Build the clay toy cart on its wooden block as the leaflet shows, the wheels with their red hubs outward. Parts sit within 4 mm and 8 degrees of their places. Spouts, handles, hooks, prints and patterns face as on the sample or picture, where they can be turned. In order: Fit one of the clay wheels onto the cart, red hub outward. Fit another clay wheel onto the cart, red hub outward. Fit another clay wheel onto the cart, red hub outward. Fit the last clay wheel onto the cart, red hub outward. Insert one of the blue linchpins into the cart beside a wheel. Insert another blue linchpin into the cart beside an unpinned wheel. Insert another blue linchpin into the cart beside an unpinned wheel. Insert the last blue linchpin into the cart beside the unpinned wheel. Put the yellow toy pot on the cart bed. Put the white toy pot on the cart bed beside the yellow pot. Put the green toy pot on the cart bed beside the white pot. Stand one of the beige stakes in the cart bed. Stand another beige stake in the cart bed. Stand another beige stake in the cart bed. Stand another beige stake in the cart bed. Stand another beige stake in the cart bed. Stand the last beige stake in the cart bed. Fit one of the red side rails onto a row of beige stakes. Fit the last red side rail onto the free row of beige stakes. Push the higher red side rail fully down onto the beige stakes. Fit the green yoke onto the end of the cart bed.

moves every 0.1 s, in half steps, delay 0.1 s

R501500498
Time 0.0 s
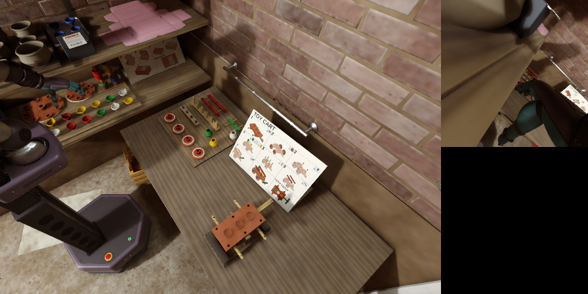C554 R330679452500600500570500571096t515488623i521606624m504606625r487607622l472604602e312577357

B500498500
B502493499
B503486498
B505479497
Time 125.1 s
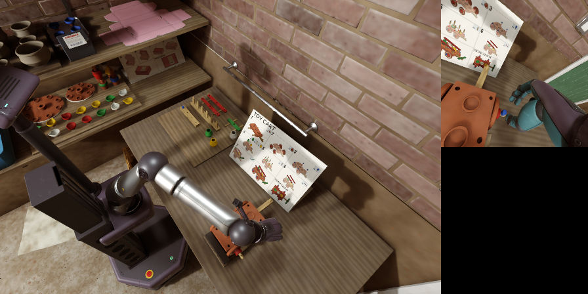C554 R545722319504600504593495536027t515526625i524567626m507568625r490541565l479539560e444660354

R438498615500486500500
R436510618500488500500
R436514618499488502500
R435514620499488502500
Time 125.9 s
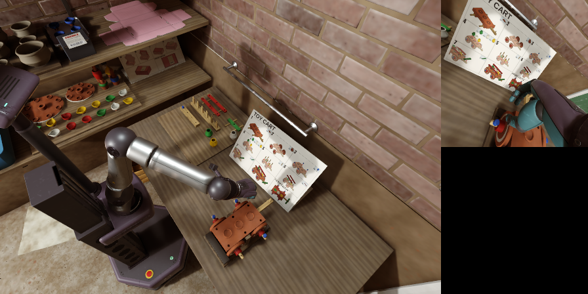C554 R524724360503600503587496550027t515526625i524567626m507568625r490540566l479539560e418647366

R436514618499488502500
R437514616499488502500
R436514618500488500500
R437514616500488500500
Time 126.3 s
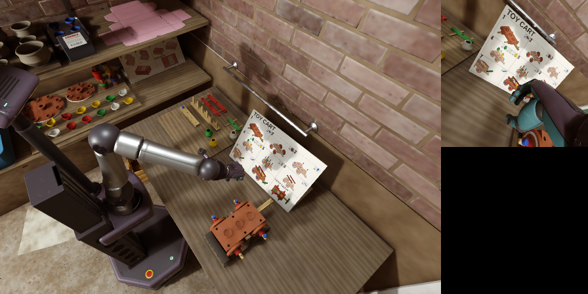C554 R513727381502600502583497556027t515526625i524567626m507568625r490540566l479539560e408644366

R437514616500488500500
R437514616499488502500
R437514616499488502500
R436512618500488500500
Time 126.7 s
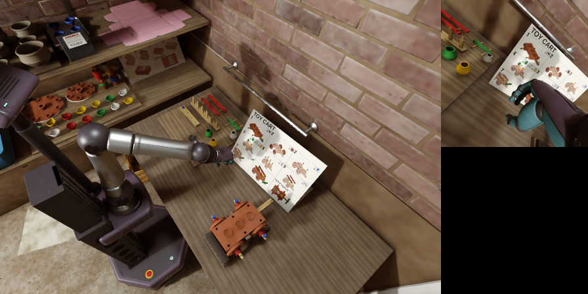C554 R502729402502600502579497562027t515526625i524567626m507568625r490540566l479539560e402643366

R439512617500488500500
R437514616500488500500
R437514616500488500500
R436514618500488500500
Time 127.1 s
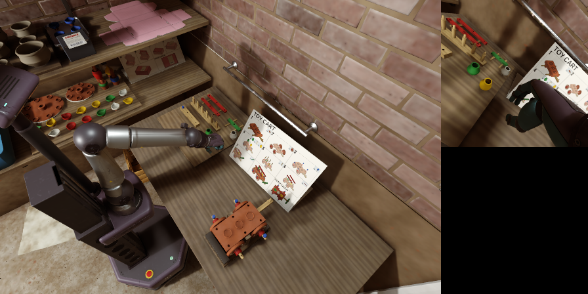C554 R492732423502600502574498567027t515526625i524567626m507568625r490540566l479539560e400643367

R439514617500488500500
R439514617500488500500
R437512616500488500500
R437514616500488500500e506510551
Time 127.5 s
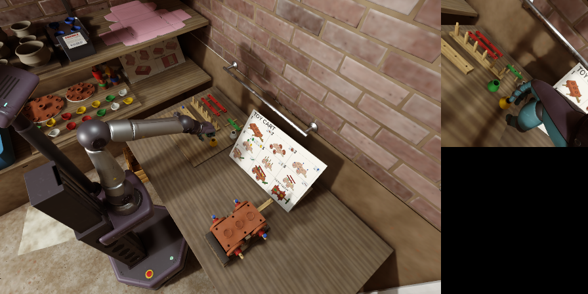C554 R479735447501600501568498573027t515526625i524567626m507568625r490540566l479539560e402644372

R437512616502488501500
R437514616500488500500
R437512616500490500500
R437514616500490500500
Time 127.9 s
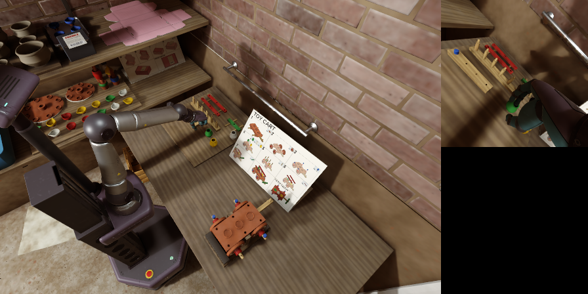C554 R470737465501600501563499577027t515526625i524567626m507568625r490540566l479539560e403647382

R438514615502488501500
R438514615501488503500
R438512615500488500500
R437512616500488500500
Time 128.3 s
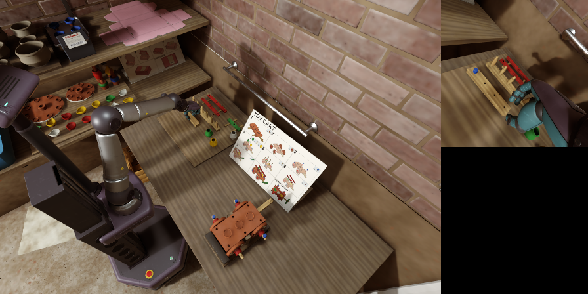C554 R458740489500600500557500582027t515526625i524567626m507568625r490540566l479539560e403651395

R438512615500488500500
R441514612500488500500
R445518604500488500500
R457532577502490501500
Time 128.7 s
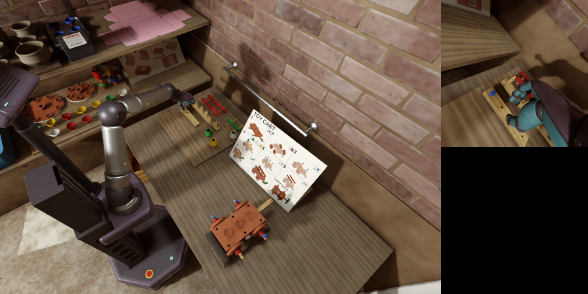C554 R449742507500600500552500585027t515526625i524567626m507568625r490540566l479539560e402658408

R473546545502492501500
R490550517
R497544503
R499528497
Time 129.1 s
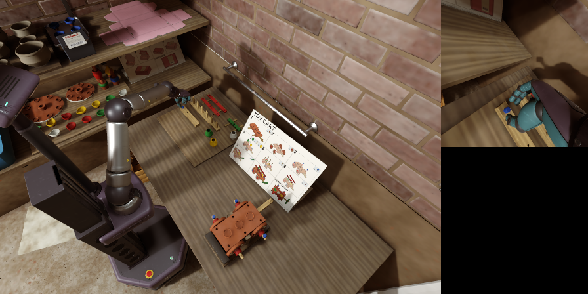C554 R444750515500600500548500588027t515526625i524567626m507568625r490540566l479539560e403663415

R499514497
hold
R501498498
hold
